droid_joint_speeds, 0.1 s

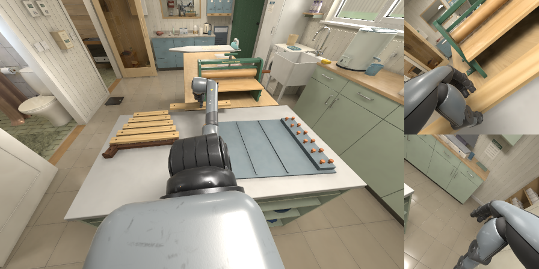R joints 80 53 -44 95 -116 94 -129, 586 -67 339, 0 0 -100, 100 0 0, 96, tips 17 -13 122, 29 106 123, 6 107 125, -18 107 121. L joints 11 36 80 78 -10 -72 7, 145 864 103, 1 10 -99, -3 -99 -10, 40, tips 16 -18 124, 26 -74 124, 6 -75 124, -14 -42 57. Torso joints 710. Base. Head 83 45. Camera 60 82 587, 8 70 -70, 99 -12 0

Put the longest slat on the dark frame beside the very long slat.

[0.00, 0.00, 0.00, -0.01, 0.00, 0.00, 0.00, 0.00, 0.000, 0.000, 0.000, 0.000, 0.000, 0.000, 0.000, 0.000, 0.000, 0.000, 0.000, 0.000, -0.33, -0.15, 0.41, 0.34, 0.31, -0.01, -0.37, 0.74, 0.000, 0.000, 0.000, 0.000, 0.000, 0.000, 0.000, 0.000, 0.000, 0.000, 0.000, 0.000, 0.000, 0.000, 0.000, 0.00, 0.00, 0.00]
